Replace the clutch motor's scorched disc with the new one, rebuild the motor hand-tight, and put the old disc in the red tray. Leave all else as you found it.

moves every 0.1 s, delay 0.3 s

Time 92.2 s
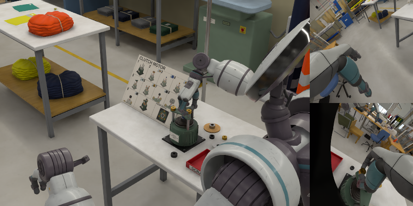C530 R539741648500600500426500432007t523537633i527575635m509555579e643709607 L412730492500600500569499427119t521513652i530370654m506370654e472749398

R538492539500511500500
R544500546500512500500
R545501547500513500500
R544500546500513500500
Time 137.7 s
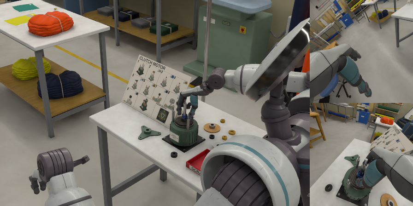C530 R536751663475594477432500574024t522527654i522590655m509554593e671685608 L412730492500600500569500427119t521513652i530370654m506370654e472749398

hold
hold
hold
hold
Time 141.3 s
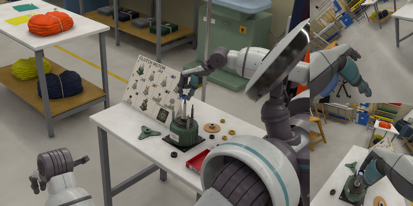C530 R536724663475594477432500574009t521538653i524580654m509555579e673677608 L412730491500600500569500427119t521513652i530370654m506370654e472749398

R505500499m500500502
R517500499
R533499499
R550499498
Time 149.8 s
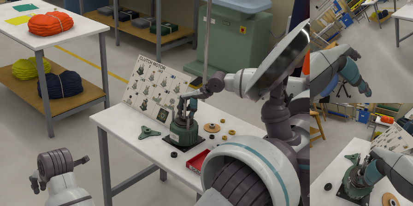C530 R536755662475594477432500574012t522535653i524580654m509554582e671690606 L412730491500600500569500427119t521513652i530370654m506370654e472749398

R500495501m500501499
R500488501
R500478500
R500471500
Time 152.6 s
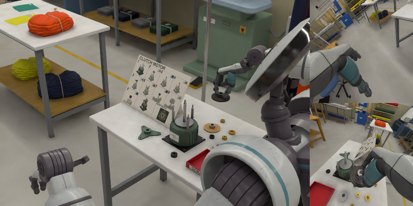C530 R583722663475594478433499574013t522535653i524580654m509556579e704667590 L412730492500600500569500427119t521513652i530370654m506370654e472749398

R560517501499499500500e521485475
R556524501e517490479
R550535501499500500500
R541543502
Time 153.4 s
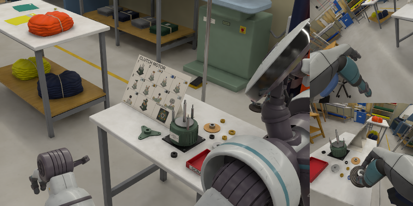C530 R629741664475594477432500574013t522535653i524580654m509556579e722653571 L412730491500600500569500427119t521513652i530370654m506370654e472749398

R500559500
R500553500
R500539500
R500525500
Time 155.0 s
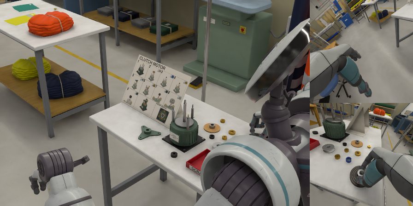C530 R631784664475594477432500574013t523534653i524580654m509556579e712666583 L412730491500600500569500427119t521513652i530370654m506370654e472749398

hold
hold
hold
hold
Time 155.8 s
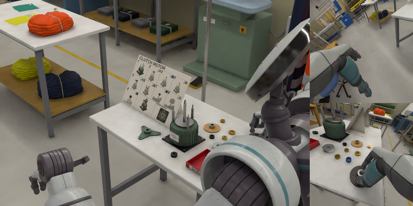C530 R631784664475594477432500574013t523534653i524580654m509556579e712666583 L412730491500600500569500427119t521513652i530370654m506370654e472749398

R500499500500499500500t500504499i500496499
Rt500499500i500501500
hold
Ri500501500
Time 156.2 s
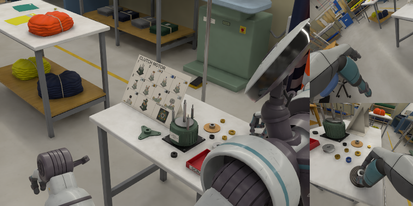C530 R631784664475594477432500574013t523534653i523580654m509556579e712666583 L412730491500600500569500427119t521513652i530370654m506370654e472749398

R500498500t500499500
R500488500t500497500i500503500
R498477501t500493500i499507500m500499504
R491466504t500493500i499509500m500500507
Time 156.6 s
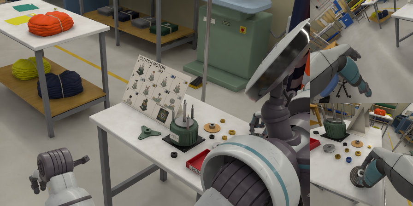C530 R631783664476594477432500573016t523532653i523582655m509556579e712666583 L412730492500600500569500427119t521513652i530370654m506370654e472749398

R480461509t499495500i499506500m500500507
R465466517t499498500m500500508
R453477522m500500506
R446487526m500499505
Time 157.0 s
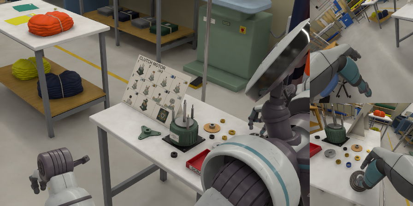C530 R629773665475594477432500573026t522526653i523590655m509555584e714664581 L412730491500600500569500427119t521513652i530370654m506370654e472749398

R444494527
R444500527m500500502e463522528
R445504526e459520529
R446510526501501500500
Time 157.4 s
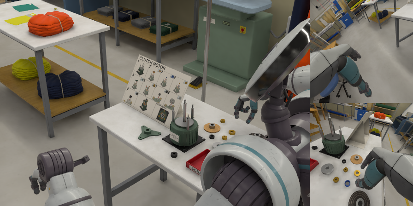C530 R609763675475594476432500573028t522524653i522591655m509554591e708668587 L412730492500600500569499427119t521513652i530370654m506370654e472749398

R450520523
R463526516
R480529509
R493519504
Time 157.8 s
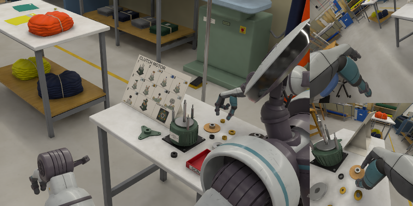C530 R586766685475594476432501573028t522524653i522591655m509555593e691677599 L412730491500600499569499427119t521513652i530370654m506370654e472749398

R499507501
hold
hold
hold
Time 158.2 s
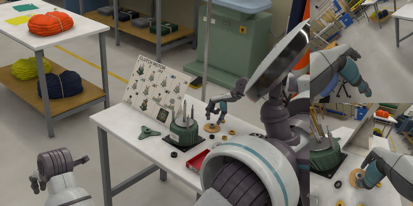C530 R578775689475594476432501573028t522524653i522591655m509555593e680685604 L412730492500600500569499427119t521513652i530370654m506370654e472749398

hold
hold
hold
hold
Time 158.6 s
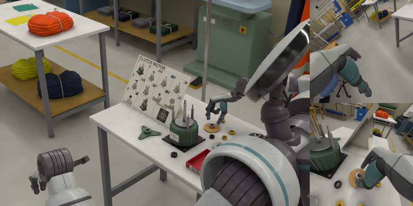C530 R578775689475594477432500574028t522524653i522591655m509555593e680685604 L412730491500600500569500427119t521513652i530370654m506370654e472749398

hold
hold
hold
hold
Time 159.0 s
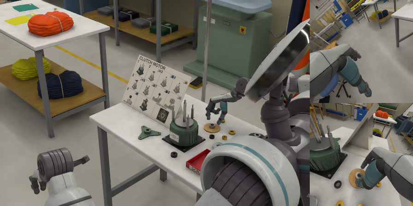C530 R578775689475594477432500574028t522524653i522591655m509555593e680685604 L412730491500600500569500427119t521513652i530370654m506370654e472749398

hold
hold
hold
hold
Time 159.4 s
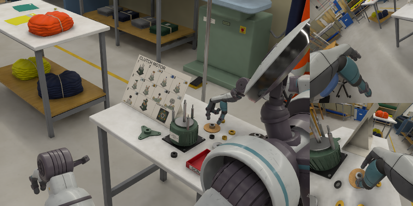C530 R578775689475594477432500574028t522524653i522591655m509555593e680685604 L412730492500600500569500427119t521513652i530370654m506370654e472749398

hold
R500501500
R497509500
R495517499
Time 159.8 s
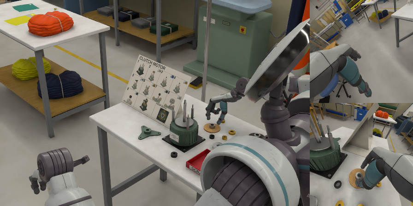C530 R578775689475594477432500574028t522524653i522591655m509555593e680685604 L412730492500600500569500427119t521513652i530370654m506370654e472749398

R495521499
R498519500
R500511501
R501504500
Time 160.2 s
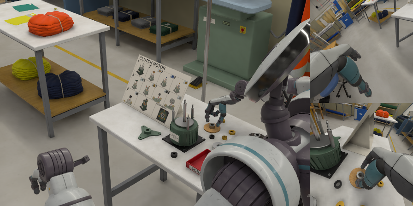C530 R577780689475594476432500574028t522524653i522591655m509555593e678687604 L412730491500600500569500427119t521513652i530370654m506370654e472749398

Ri499501500
hold
hold
hold
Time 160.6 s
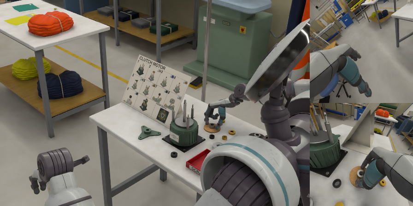C530 R577783689475594477432500574028t522525653i522591655m509555593e677689604 L412730491500600500569500427119t521513652i530370654m506370654e472749398

hold
hold
hold
hold
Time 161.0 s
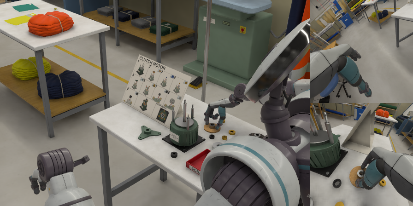C530 R577783689475594477432500574028t522525653i522591654m509555593e677689604 L412730491500600500569500427119t521513652i530370654m506370654e472749398

hold
hold
Ri499501501
hold
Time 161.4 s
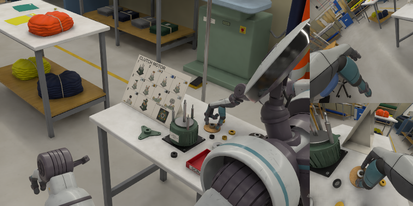C530 R577783689475594477432500574028t522525653i522591654m509555593e677689604 L412730491500600500569500427119t521513652i530370654m506370654e472749398

R500501500t500504500i501497500
R500500500t500505500i501493500
hold
Rt500504500i501494500
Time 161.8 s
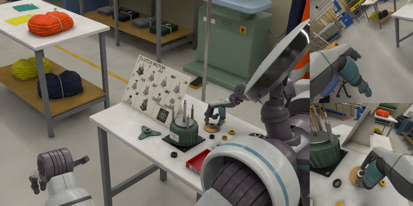C530 R577783689475594477432500574028t522525653i522591655m509555593e677689604 L412730491500600500569500427119t521513652i530370654m506370654e472749398

Rt500503500i501493500
Rt500503500
Rt499504500i500494500
Rt500503500i500495499
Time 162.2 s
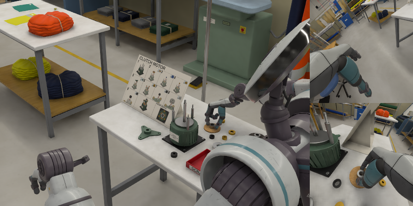C530 R577783689475594477432500574018t522530653i523583655m509555593e677689604 L412730492500600500569500427119t521513652i530370654m506370654e472749398

Rt500509498i501490497m500500497
Rt501514496i502485495m500499496
Rt501516496i502485495
Rt502517496i503483495m500500496
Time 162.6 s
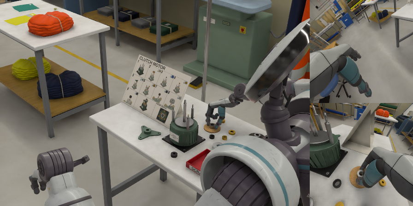C530 R577783689475594477432500574015t521531654i523579655m509555593e677689604 L412730492500600500569500427119t521513652i530370654m506370654e472749398

Rt502517496m500500496
Rm500500496
R500496500t502514497i502487496m500500496
R500490500t501508498i500492498m500500496
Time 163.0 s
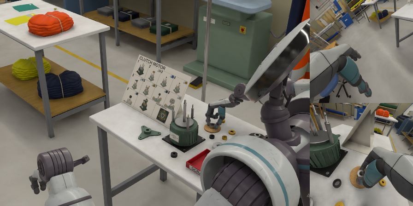C530 R577783689475594477432500574013t521532653i524578655m509554587e677689604 L412730492500600500569500427119t521513652i530370654m506370654e472749398

R500481500m500500496
R501473500i501492498m500500496e507485500
R500477500t502510498i502490497m500501497
R500489500t502512498i502489497
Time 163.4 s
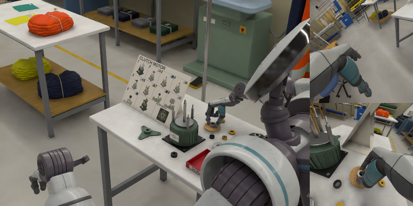C530 R577781689475594477432500574014t521532653i523578655m509554582e677688604 L412730492500600500569500427119t521513652i530370654m506370654e472749398

Rt502514497i502487496m500501499
Rt502516497i502485496
Rt502518496i502483495
R500499500t502518496i502482495
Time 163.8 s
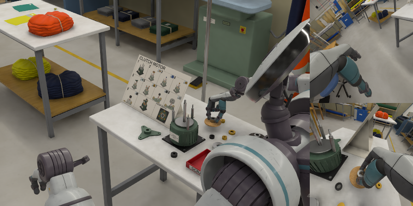C530 R577774689475594477432500574014t522532653i524578655m509555579e679684604 L412730491500600500569500427119t521513652i530370654m506370654e472749398

R500491499
R500480500
R500466501
R500455500
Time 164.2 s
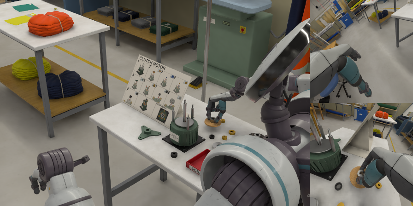C530 R577774689475594477432500574014t522533653i523578655m509556578e679684604 L412730492500600500569500427119t521513652i530370654m506370654e472749398

R498446499
R497441498e509480498
R490441494e506480499
R483443489
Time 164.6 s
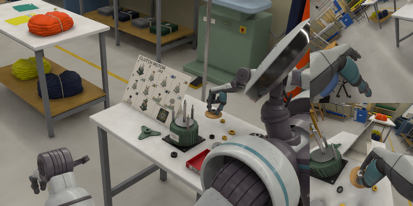C530 R577758689475594477432500574014t522533653i523578655m509556578e683680603 L412730492500600500569500427119t521513652i530370654m506370654e472749398

R473452482
R464459478500500499500
R457470473
R452480470e485496508
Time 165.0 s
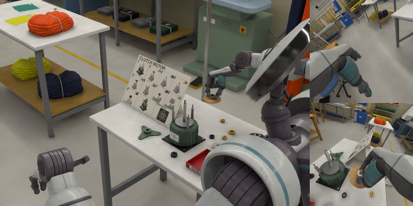C530 R571734686475594477432500574014t522533653i523578655m509556578e686672602 L412730492500600500569499427119t521513652i530370654m506370654e472749398

R451491469e482497509
R450496469e478501510
R457500472e479503509
R466502478e483501507
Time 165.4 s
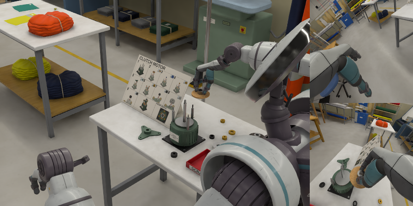C530 R553723674475594477432500574014t522533653i523578655m509556578e682670605 L412730492500600500569499427119t521513652i530370654m506370654e472749398

R481501487
R493499495
R500500499
hold
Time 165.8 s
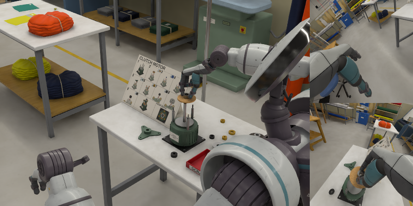C530 R536723664475594477432501574014t522533653i523578655m509556578e673670609 L412730492500600500569499427119t521513652i530370654m506370654e472749398

hold
R499504500
R499510500
R499515500
